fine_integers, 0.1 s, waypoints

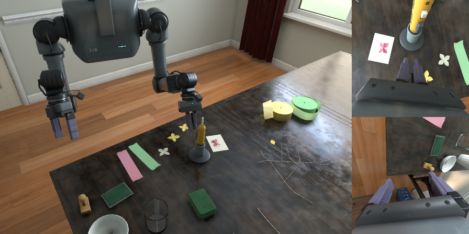R 467 -239 174, 46 0 -89, 73 58 37, 94. L 481 271 84, 50 -4 -87, -9 -100 0, 13. Base. Camera 1293 -119 828, -74 28 -61, 35 94 1
46745,-23906,17380,12423,23997,3012,9400,48116,27128,8400,30125,-1338,8080,1258,0,0,0

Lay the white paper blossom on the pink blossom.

46793,-23909,17455,12417,23988,3014,9400,48699,20887,8576,29864,-2420,7928,1258,57,33,-6
